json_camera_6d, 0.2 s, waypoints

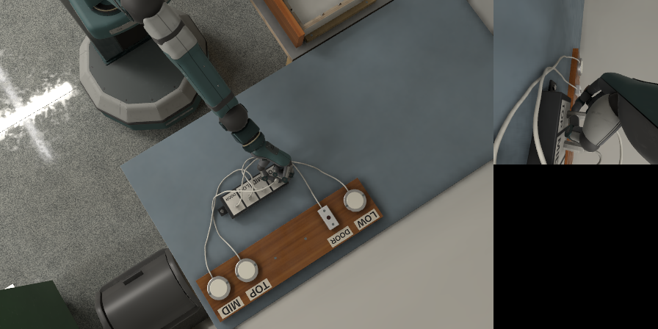R 86 53 1366, 3 84 54, 98 9 -19, 1, tips 16 34 107, 19 54 110, 7 45 62. Camera 1394, 0 -16 -99
{"arm": {"position": [0.086, 0.053, 1.366], "rotation": [0.208, -0.535, 0.819, 0.978, 0.088, -0.191], "gripper": 0.001, "thumb": [0.016, 0.034, 0.107], "index": [0.019, 0.054, 0.110], "middle": [0.007, 0.045, 0.062]}}

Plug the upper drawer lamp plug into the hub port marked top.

{"arm": {"position": [0.087, 0.053, 1.366], "rotation": [0.213, -0.533, 0.819, 0.977, 0.090, -0.195], "gripper": 0.000, "thumb": [0.018, 0.044, 0.102], "index": [0.021, 0.041, 0.102], "middle": [0.007, 0.045, 0.063]}}
